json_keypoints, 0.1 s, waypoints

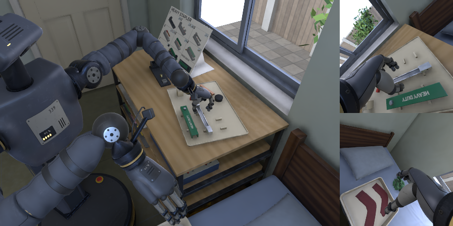R 610 -37 309, 0 0 -100, 100 0 0, 96, tips 15 -12 123, 21 106 124, 4 106 125, -13 107 122, -28 104 102. L 441 517 81, 0 0 -100, -60 -80 0, 47, tips 15 -16 124, 23 -78 125, 7 -78 126, -10 -40 66, -21 -39 59. Base. Camera 806 -273 880, -41 60 -69, 84 54 -3
{"right": {"points": [609.9, -37.3, 429.4, 551.9, -37.3, 309.4, 667.9, -37.4, 309.4], "thumb": [14.9, -12.0, 123.1], "index": [21.1, 105.6, 124.2], "middle": [3.9, 106.3, 125.3], "ring": [-12.5, 106.7, 121.6], "little": [-28.1, 104.3, 102.2]}, "left": {"points": [441.6, 517.3, 201.0, 421.2, 490.0, 81.1, 461.4, 544.2, 80.9], "thumb": [15.2, -15.7, 124.3], "index": [23.5, -77.9, 125.3], "middle": [6.7, -78.3, 125.6], "ring": [-9.6, -40.5, 65.9], "little": [-21.3, -39.1, 59.3]}, "base": [0.0, 0.0, 0.000]}

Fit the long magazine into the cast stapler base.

{"right": {"points": [609.4, -37.9, 429.8, 551.3, -37.8, 309.9, 667.3, -37.9, 309.8]}, "left": {"points": [464.8, 505.3, 182.7, 441.2, 480.1, 62.8, 487.8, 530.1, 62.6], "thumb": [15.3, -15.8, 124.3], "index": [23.5, -77.7, 125.3], "middle": [6.7, -78.1, 125.6], "ring": [-9.7, -39.6, 65.2], "little": [-21.2, -39.1, 58.8]}}
